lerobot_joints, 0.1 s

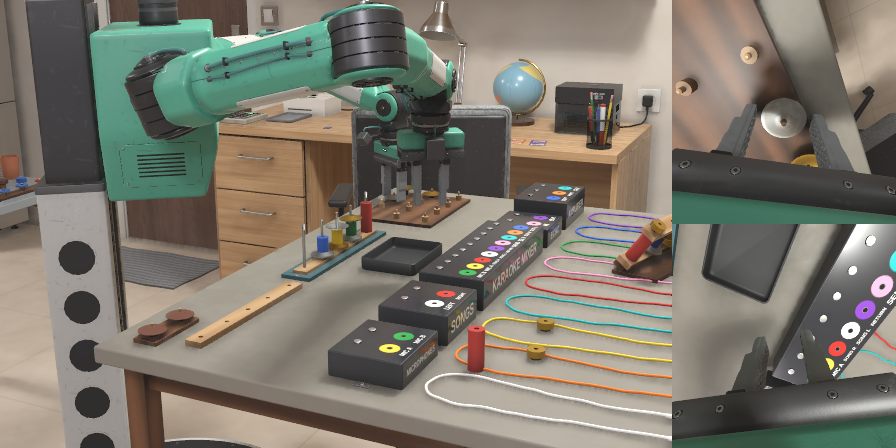R joints 109 44 -113 115 -81 75 -23, 505 -176 151, 0 0 -100, 100 0 0, 34. L joints 89 60 -107 105 85 -74 66, 535 358 26, 0 0 -100, -35 94 0, 56. Torso joints 589. Base. Camera 156 -1776 569, 11 96 -27, 99 -12 -2
{"right_j1.pos": 108.9, "right_j2.pos": 43.5, "right_j3.pos": -113.2, "right_j4.pos": 115.0, "right_j5.pos": -80.8, "right_j6.pos": 75.0, "right_j7.pos": -22.8, "right_grip.pos": 31, "left_j1.pos": 89.0, "left_j2.pos": 60.5, "left_j3.pos": -106.9, "left_j4.pos": 105.5, "left_j5.pos": 84.8, "left_j6.pos": -73.8, "left_j7.pos": 66.1, "left_grip.pos": 51, "t1.pos": 589.2, "forward.pos": 0.0, "left.pos": 0.0, "turn_left.pos": 0.0}

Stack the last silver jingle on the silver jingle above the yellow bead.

{"right_j1.pos": 108.9, "right_j2.pos": 43.5, "right_j3.pos": -113.2, "right_j4.pos": 115.0, "right_j5.pos": -80.8, "right_j6.pos": 75.0, "right_j7.pos": -22.8, "right_grip.pos": 31, "left_j1.pos": 89.0, "left_j2.pos": 60.5, "left_j3.pos": -106.9, "left_j4.pos": 105.4, "left_j5.pos": 84.8, "left_j6.pos": -73.7, "left_j7.pos": 66.1, "left_grip.pos": 32, "t1.pos": 589.2, "forward.pos": 0.1, "left.pos": -0.1, "turn_left.pos": 0.0}
